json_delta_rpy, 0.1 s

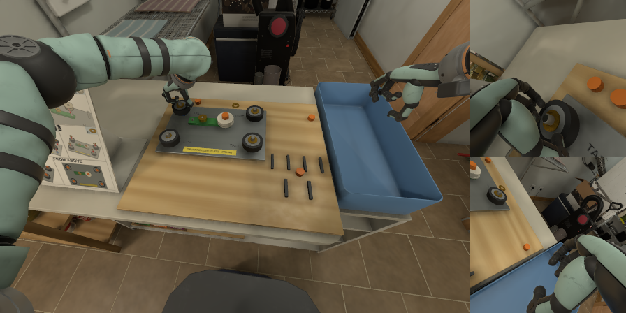R 527 -254 184, 0 0 -100, 94 34 0, 22, tips 13 16 90, 14 63 91, 5 37 62. L 649 263 58, -1 0 -100, -18 -98 0, 28, tips 13 -11 91, 13 -67 91, 5 -36 61. Base. Head 7 42. Camera 194 10 446, 56 10 -82, 12 -99 -3

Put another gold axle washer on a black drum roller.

{"left": {"position": {"x": 1.2, "y": -0.8, "z": 5.0}, "grip": 0.27, "thumb": {"thumb_x": 0.9, "thumb_y": -1.5, "thumb_z": -1.0}, "index": {"index_x": 0.9, "index_y": 2.5, "index_z": -0.8}, "middle": {"middle_x": 0.0, "middle_y": 0.1, "middle_z": -2.7}}}
